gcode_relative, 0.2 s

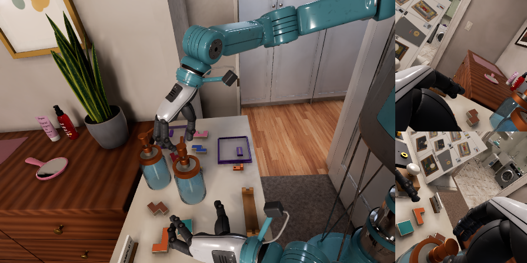R 625 -49 210, 0 0 -100, 87 50 0, 34, tips 15 24 124, 24 72 125, 7 74 126. L 604 87 105, 32 -89 -31, -94 -34 0, 90, tips 15 6 124, 24 -96 127, 7 -101 125. Camera 544 348 521, 7 -80 -59, -99 1 -14

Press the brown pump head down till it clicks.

T1 G91 G1 X-0.1 Y-0.1 Z-1.1 A0.0 B0.0 C0.0 S33.4
T1 M100 (middle) 0.0 -1.3 -0.3
T2 G91 G1 X0.0 Y0.0 Z0.0 A0.0 B0.0 C0.0 S90.5
